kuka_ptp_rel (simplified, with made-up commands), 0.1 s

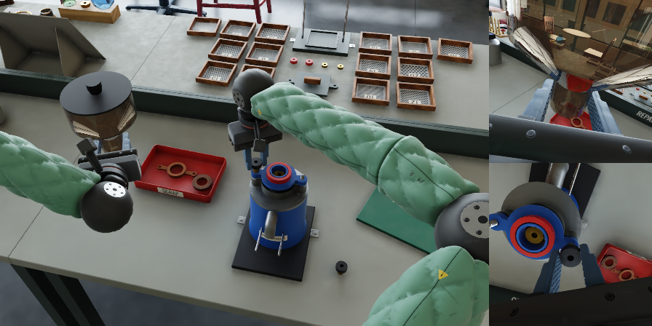R joints 116 31 -110 95 -69 83 22, 809 -89 245, 0 0 -100, -60 80 0, 27. L joints 133 36 -121 137 -137 109 -59, 668 181 371, 86 48 -16, 49 -87 0, 47. Torso joints 504. Base. Camera 103 -318 1016, 65 24 -72, 31 -95 -4

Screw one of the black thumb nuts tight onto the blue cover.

R: PTP_REL {A1 0.62, A2 -0.28, A3 -0.96, A4 -0.15, A5 0.66, A6 -0.63, A7 11.22}
R: GRIP(0.0)
L: GRIP(37.4)
